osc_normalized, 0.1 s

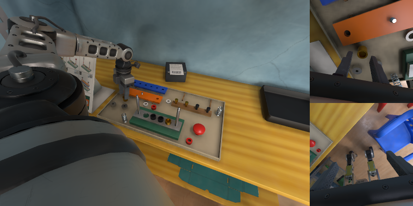R 393 -91 332, 0 0 -100, 0 -100 0, 110. L 286 584 49, -15 0 -99, 1 -100 0, 40. Base. Head 53 45. Camera 89 65 513, 43 57 -70, 80 -60 0

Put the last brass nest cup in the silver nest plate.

[0.000, 0.000, 0.000, 0.000, 0.000, 0.000, -1.00, 0.001, -0.002, -0.012, 0.000, 0.000, 0.000, 0.27, 0.000, 0.000, 0.000, 0.000, 0.000]
